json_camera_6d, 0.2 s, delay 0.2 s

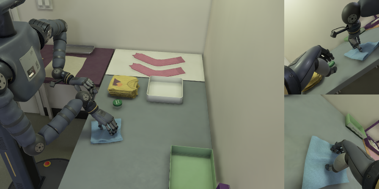R -183 181 1455, 1 80 60, 96 17 -23, 56, tips 14 15 125, 21 85 126, 4 87 125, -13 86 122, -28 87 109. L -296 5 1555, 57 78 25, -74 36 56, 27, tips 15 -26 124, 21 -67 126, 4 -68 125, -13 -68 122, -27 -70 109. Base. Camera 1042, 1 -80 -60
{"right": {"position": [-0.183, 0.181, 1.455], "rotation": [0.283, -0.579, 0.764, 0.959, 0.166, -0.229], "gripper": 0.056, "thumb": [0.014, 0.015, 0.125], "index": [0.021, 0.085, 0.126], "middle": [0.004, 0.087, 0.125], "ring": [-0.013, 0.086, 0.122], "little": [-0.028, 0.087, 0.109]}, "left": {"position": [-0.296, 0.005, 1.555], "rotation": [-0.349, 0.501, -0.792, -0.744, 0.365, 0.559], "gripper": 0.027, "thumb": [0.015, -0.026, 0.124], "index": [0.021, -0.067, 0.126], "middle": [0.004, -0.068, 0.125], "ring": [-0.013, -0.068, 0.122], "little": [-0.027, -0.070, 0.109]}, "base": [0.000, 0.000, 0.000]}

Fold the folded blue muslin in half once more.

{"right": {"position": [-0.203, 0.181, 1.458], "rotation": [0.382, -0.554, 0.740, 0.924, 0.226, -0.308], "gripper": 0.049, "thumb": [0.015, 0.015, 0.125], "index": [0.021, 0.080, 0.126], "middle": [0.004, 0.079, 0.125], "ring": [-0.013, 0.075, 0.122], "little": [-0.028, 0.077, 0.109]}, "left": {"position": [-0.296, 0.005, 1.556], "rotation": [-0.349, 0.501, -0.792, -0.745, 0.365, 0.559], "gripper": 0.026, "thumb": [0.015, -0.026, 0.124], "index": [0.021, -0.067, 0.126], "middle": [0.004, -0.068, 0.125], "ring": [-0.013, -0.068, 0.121], "little": [-0.028, -0.070, 0.109]}, "base": [0.000, 0.000, 0.000]}
